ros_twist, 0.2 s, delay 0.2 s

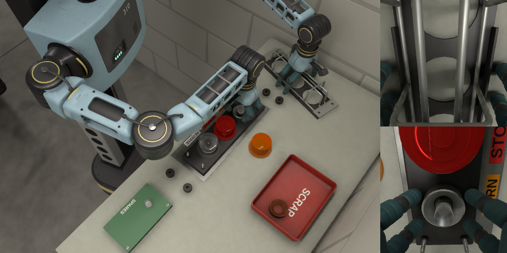R 472 26 49, 0 0 -100, -95 32 0, 43, tips 19 -30 131, 19 29 131, -19 30 131, -19 -30 131. L 597 233 14, 0 0 -100, -55 -84 0, 107, tips 19 62 131, 19 -62 131, -19 -62 131, -19 62 131. Base. Camera 596 -530 927, -24 44 -87, 91 40 -5

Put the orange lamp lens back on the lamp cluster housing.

right_twist: {linear: {x: 0.144, y: -0.120, z: 0.039}, angular: {x: 0.00, y: -0.01, z: 0.04}}
right_gripper: {position: 0.057}
right_thumb: {thumb_x: 0.000, thumb_y: 0.000, thumb_z: 0.000}
right_index: {index_x: 0.000, index_y: 0.000, index_z: 0.000}
right_middle: {middle_x: 0.000, middle_y: 0.000, middle_z: 0.000}
right_ring: {ring_x: 0.000, ring_y: 0.000, ring_z: 0.000}
left_twist: {linear: {x: 0.000, y: 0.000, z: 0.000}, angular: {x: 0.00, y: 0.00, z: 0.00}}
left_gripper: {position: 0.108}
left_thumb: {thumb_x: 0.000, thumb_y: 0.000, thumb_z: 0.000}
left_index: {index_x: 0.000, index_y: 0.000, index_z: 0.000}
left_middle: {middle_x: 0.000, middle_y: 0.000, middle_z: 0.000}
left_ring: {ring_x: 0.000, ring_y: 0.000, ring_z: 0.000}
cmd_vel: {linear: {x: 0.000, y: 0.000}, angular: {z: 0.00}}
